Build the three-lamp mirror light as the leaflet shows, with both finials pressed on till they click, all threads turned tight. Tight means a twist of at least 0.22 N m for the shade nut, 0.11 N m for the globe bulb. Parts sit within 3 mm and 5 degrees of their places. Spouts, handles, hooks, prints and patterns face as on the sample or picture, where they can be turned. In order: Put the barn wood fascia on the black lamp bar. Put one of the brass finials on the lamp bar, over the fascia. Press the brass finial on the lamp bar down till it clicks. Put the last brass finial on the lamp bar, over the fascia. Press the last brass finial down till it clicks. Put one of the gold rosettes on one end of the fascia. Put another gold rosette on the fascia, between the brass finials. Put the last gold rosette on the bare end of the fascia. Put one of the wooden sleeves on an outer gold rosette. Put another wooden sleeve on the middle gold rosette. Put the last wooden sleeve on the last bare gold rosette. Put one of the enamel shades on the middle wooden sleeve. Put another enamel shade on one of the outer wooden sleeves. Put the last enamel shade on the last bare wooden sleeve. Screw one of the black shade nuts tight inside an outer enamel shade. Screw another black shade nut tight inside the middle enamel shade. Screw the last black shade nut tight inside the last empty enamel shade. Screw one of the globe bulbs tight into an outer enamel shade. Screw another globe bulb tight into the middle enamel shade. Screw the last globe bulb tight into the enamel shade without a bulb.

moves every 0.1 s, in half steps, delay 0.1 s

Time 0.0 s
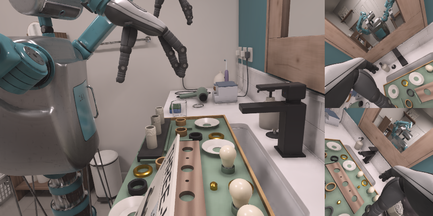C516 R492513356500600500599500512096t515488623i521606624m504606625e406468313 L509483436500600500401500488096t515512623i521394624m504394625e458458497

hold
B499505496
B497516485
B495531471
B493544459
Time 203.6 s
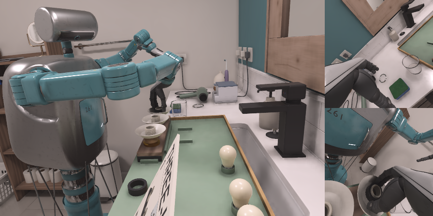C516 R491565475500600500442500582056t515511624i524582625m506582626e470521398 L500536544500600500401500513096t515512623i521394624m504394625e437515603

R498500501498390497500e505484619
R500500500496392498500e494470619
R503498501496394498500
R501498502498398497500e477458596
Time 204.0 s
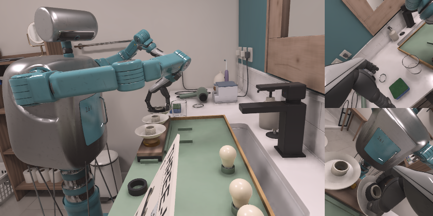C516 R490565475499600501401499516056t515511624i524582625m506582626e471519421 L500536544500600500401500513096t515512623i521394624m504394625e437515603

R500500500497412495500e477446573
R503498498497430495500e478450551
R502500499497460499500
R502500499499486498500
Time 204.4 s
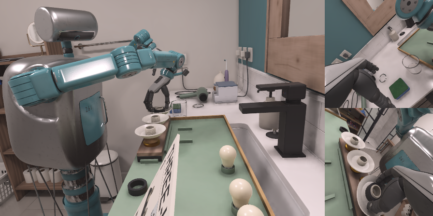C516 R491565475500600500411500454056t515511624i524582625m506582626e467510437 L500536544500600500401500513096t515512623i521394624m504394625e437514603

R502500499499498498500
hold
hold
R500500500500504500500t500503500i500497500m500497500
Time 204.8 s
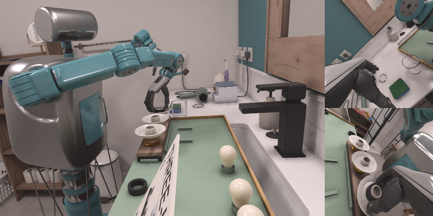C516 R491565475500600500415500448056t515511624i524582625m506582626e466510439 L500536544500600500401500513096t515512623i521394624m504394625e437515603

R500500500500510500500t500505500i500495500m500495500
R500500500500518500500t500505500i500495500m500495500
R500500500500528500500t500504500i500495500m500495500e507514481
R500500500502548499500t500504500i500495500m500494500e516524462
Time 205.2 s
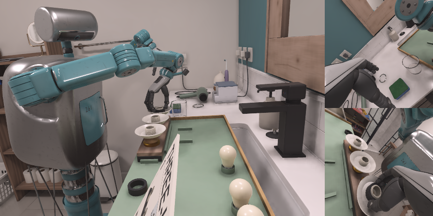C516 R491565475500600499411500454048t515515624i524578625m506578626e466510438 L500536544500600500401500513096t515512623i521394624m504394625e437515603

R502502499502570499500t501500500i499500500m500499500
R502502499500590500500t501510498i499496499m500495498e520524422
R502500499500602500500t502521496i499490499m500490497
R502500499503606501500t503528493i499486497m499486495
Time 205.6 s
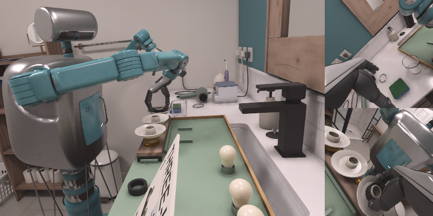C516 R491565475501600499400501500045t515516624i524577625m507576626e470515427 L500536544500600500401500513096t515512623i521394624m504394625e436515603

R502500499503608501500e500492382
R500500500502608499500t503527493i498485497m499485496
R500498500500602500500e481476397
R500498500503578501500
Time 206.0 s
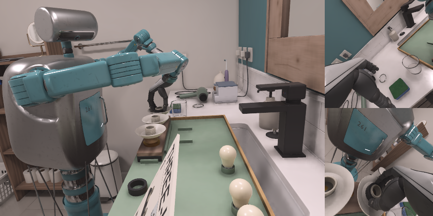C516 R491565475501600499429502571042t515518624i524576625m506575625e471514403 L500536544500600500401500513096t515512623i521394624m504394625e437515603

R500498500503554501500e484478451
R500498500503542501500
R500498500500538500500
R500498500500538500500e487472480
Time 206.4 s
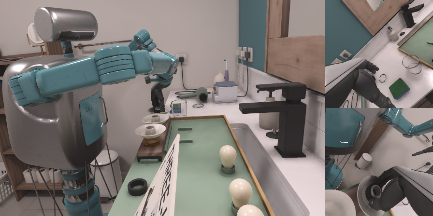C516 R491565475501600500468500595042t514518624i524575625m506575625e467510391 L500536544500600500401500513096t515512623i521394624m504394625e437515603

R501498502502538499500
R501498502502538499500e486462490
R503498501501536502500
R503498501501528502500t507528493
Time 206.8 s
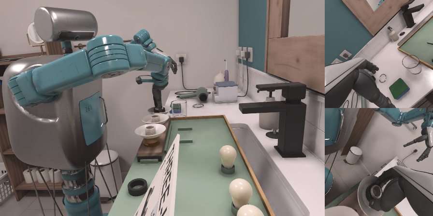C516 R490565475501600500495500600042t512518624i524575625m506575625e465503388 L500536544500600500401500513096t515512623i521394624m504394625e437514603

R502498499500520500500
R502498499500516500500
R503498501500514500500
R503498501502514499500t509529493
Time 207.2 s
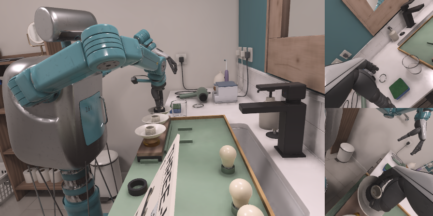C516 R490565475500600500511500599042t511518624i524574625m506575626e463498387 L500536544500600500401500513096t515512623i521394624m504394625e436515603

R502498499502514499500
R500498500500516500500e489466509
R501498502500516500500
R501498502500514500500t511529493
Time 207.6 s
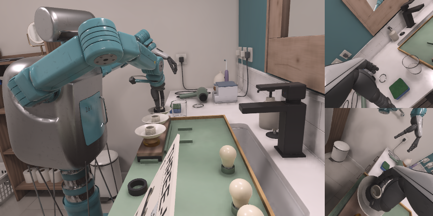C516 R491565475500600500520500598042t511518624i525574625m506575626e462494388 L500536544500600500401500513096t515512623i521394624m504394625e437515603

R503498501500514500500
R501498502499516498500
R500500500500498500500
R500500500t512529492
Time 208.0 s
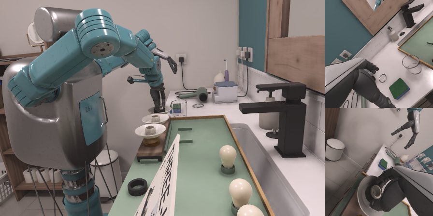C516 R491565475501600500529500596042t511518624i525574625m506575626e460489390 L500536544500600500401500513096t515512623i521394624m504394625e437515603

hold
hold
hold
R500500500500508500500
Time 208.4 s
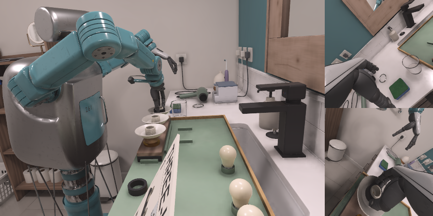C516 R491565475500600500524500597042t513518624i525574625m506574625e461492389 L500536544500600500401500513096t515512623i521394624m504394625e437515603

R498500501500514500500
hold
R500500500
hold
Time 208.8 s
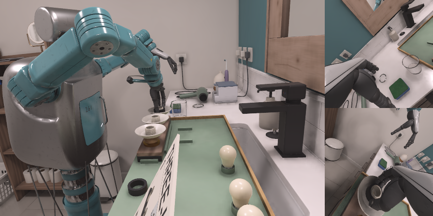C516 R490565475500600500529500596042t513518624i525574625m506575625e460489390 L500536544500600500401500513096t515512623i521394624m504394625e437515603

Rt511529492i497486497
Rt509522496i497489498m500489497
Rt503507499i499496499m500496499
R500500500500502500500t500499500i500501500m500501500
Rt500499500i500502500m500501500
R502498499t500499500i500502500m500502500
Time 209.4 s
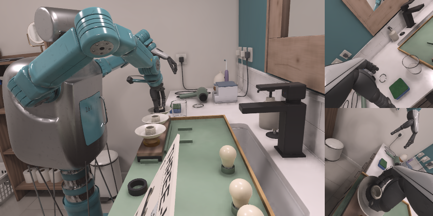C516 R490565475500600500529500596045t513516624i525575625m506576626e460489390 L500536544500600500401500513096t515512623i521394624m504394625e437515603

R500486500t501499500i500502500m500502500
R501472497t501495500i500505500m500505500
R496454479500506500500t501494500i499506500m500505500e477476479
R493446455500512500500t501496500i499504500e463468459
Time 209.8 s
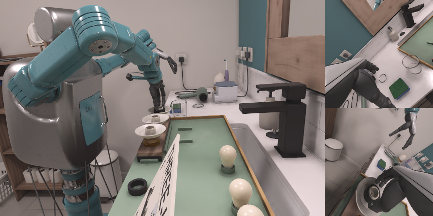C516 R490561474500600500530500595052t513513624i525580625m506580626e459488389 L500536544500600500401500513096t515512623i521394624m504394625e437515603

R487460426500514500500t501499500e451474436
R485480403501512502500m501500500e447494418
R484494390501512502500e440506410
R483498388498512501500
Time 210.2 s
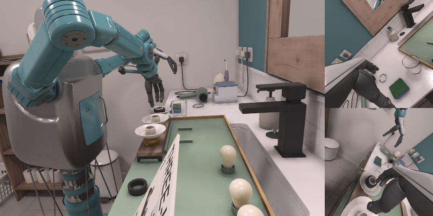C516 R488554457500600501539499592057t514511624i524582625m506582626e449484376 L500536544500600500401500513096t515512623i521394624m504394625e436515603

R481500389498512501500
R482500391498512501500
R484500390498514501500
R484500390498514501500
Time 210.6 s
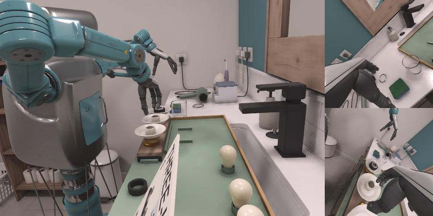C516 R484554434500600501548499588057t514511624i524582625m507582626e434489357 L500536544500600500401500513096t515512623i521394624m504394625e436514603

R484500390498514501500
R484500390498512501500e419572444
R483500388498512501500
R485502387498514501500
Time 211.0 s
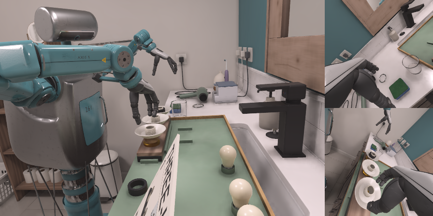C516 R480554410500600501556499583057t514511624i524582625m507582626e417502343 L500536544500600500401500513096t515512623i521394624m504394625e436515603

R485500387498514501500
R483500388498514501500
R485502387498512501500
R485510392497512499500
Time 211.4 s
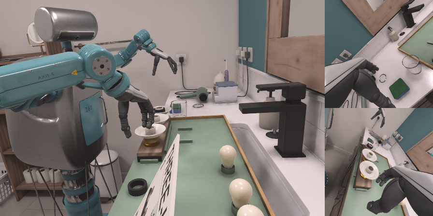C516 R476554387500600501564499577057t514511624i524582625m507582626e400515338 L500536544500600500401500513096t515512623i521394624m504394625e436515603

R488530409498514501500
R492552430498514501500
R495572461498510501500
R499578487
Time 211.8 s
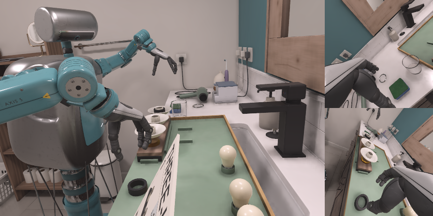C516 R474562369500600501571499570057t514511624i524582625m507582626e391524337 L500536544500600500401500513096t515512623i521394624m504394625e437515603

R500564500
R500542500
R500520500
hold
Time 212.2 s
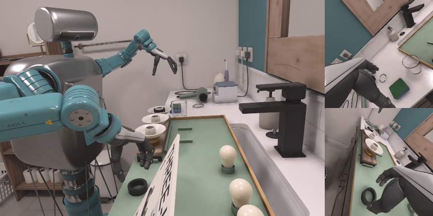C516 R474574369500600500572500570057t514511624i524582625m507582626e389526338 L500536544500600500401500513096t515512623i521394624m504394625e437515603

hold
R500500500
hold
R502506499t501498500i500502500m500503500
R504516500500498500500
R504528500i500502500
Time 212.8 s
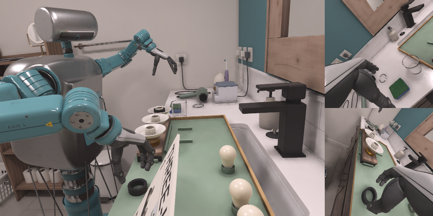C516 R474575369500600500572500570059t515510624i524583625m507584626e389526338 L500536544500600500401500513096t515512623i521394624m504394625e437515603

R503538498
R502538499
R502530499
R500518500
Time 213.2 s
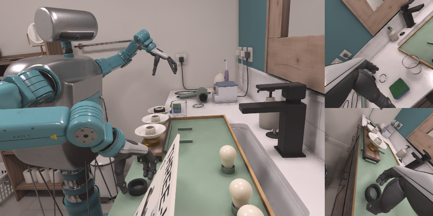C516 R475582368500600500571500570061t515509624i524584625m507585626e390525338 L500536544500600500401500513096t515512623i521394624m504394625e437515603

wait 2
R500500500
hold
Rt500506500i500495500m500495500
hold
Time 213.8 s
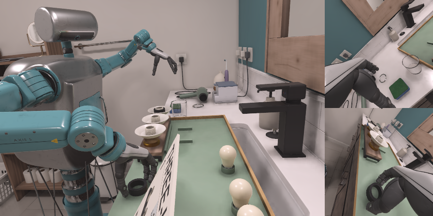C516 R475584368500600500571500570061t515509624i524584625m507585626e390525338 L500536544500600500401500513096t515512623i521394624m504394625e437515603

Ri500495500m500495500
Rt500504500i500495500m500494500
Rt500504500i500495500m500494499
Ri500495500m500494500
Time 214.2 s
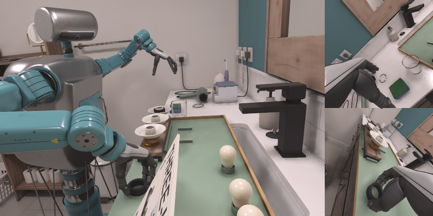C516 R475584368500600500571500570047t515515624i524577625m507577626e390525338 L500536544500600500401500513096t515512623i521394624m504394625e437515603

Rt499500500i499500500m500499500
Rt500509499i499497500m500496499
Rt501518497i499493499m499493498
Rt502523495i499490498m499490496
R500492500i499490498
